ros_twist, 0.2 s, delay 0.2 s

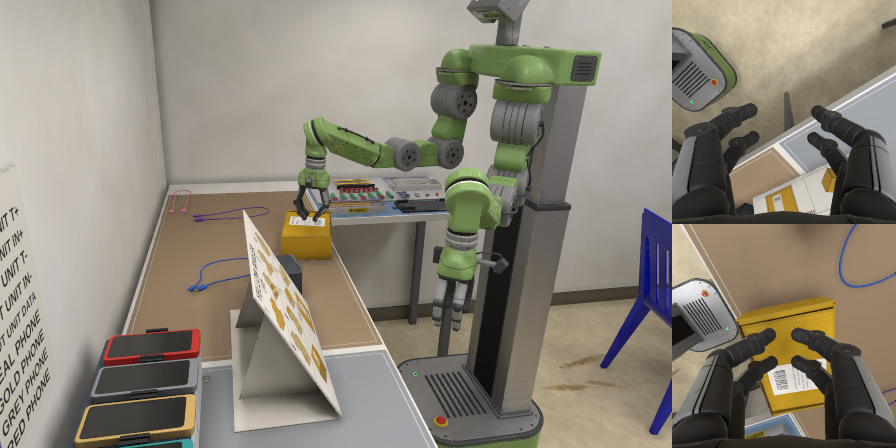R 558 -61 935, 7 -2 -100, 94 -33 7, 16, tips 19 -16 147, 18 16 146, -18 16 146, -18 -16 146. L 366 555 937, 0 0 -100, 60 80 0, 59, tips 18 38 146, 18 -38 146, -18 -38 146, -18 38 147. Base. Camera 786 1391 1464, -19 -91 -35, -98 20 3

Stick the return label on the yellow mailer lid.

right_twist: {linear: {x: 0.020, y: -0.001, z: -0.012}, angular: {x: 0.00, y: 0.02, z: 0.00}}
right_gripper: {position: 0.016}
right_thumb: {thumb_x: 0.000, thumb_y: 0.000, thumb_z: 0.000}
right_index: {index_x: 0.000, index_y: 0.000, index_z: 0.000}
right_middle: {middle_x: 0.000, middle_y: 0.000, middle_z: 0.000}
right_ring: {ring_x: 0.000, ring_y: 0.000, ring_z: 0.000}
left_twist: {linear: {x: 0.020, y: -0.001, z: -0.007}, angular: {x: 0.00, y: 0.03, z: 0.00}}
left_gripper: {position: 0.060}
left_thumb: {thumb_x: 0.000, thumb_y: 0.000, thumb_z: 0.000}
left_index: {index_x: 0.000, index_y: 0.000, index_z: 0.000}
left_middle: {middle_x: 0.000, middle_y: 0.000, middle_z: 0.000}
left_ring: {ring_x: 0.000, ring_y: 0.000, ring_z: 0.000}
cmd_vel: {linear: {x: 0.206, y: 0.001}, angular: {z: -0.01}}
